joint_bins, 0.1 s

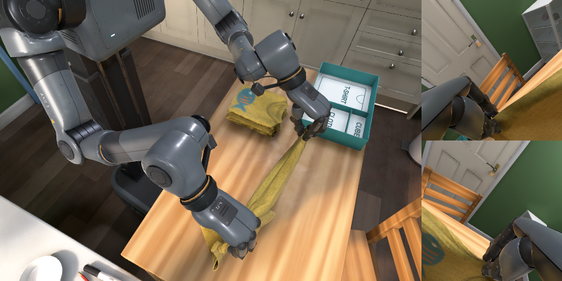R joints 20 18 -2 106 11 -80 13, 634 -283 1019, 12 0 -99, 99 -1 12, 1, tips 16 33 125, 24 50 125, 6 51 126, -13 48 121. L joints 37 17 -39 96 5 -82 50, 643 30 1018, 12 -1 -99, -99 2 -12, 0, tips 16 -37 124, 24 -52 125, 6 -51 125, -13 -47 121. Torso joints 735. Base. Camera 683 -441 1541, -35 49 -80, 83 56 -1

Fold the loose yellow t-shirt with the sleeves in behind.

130 129 128 131 126 125 129 0 128 128 128 128 128 128 128 128 128 128 128 128 131 128 129 128 128 127 127 0 128 128 128 128 128 128 128 128 128 128 128 128 128 128 128 128
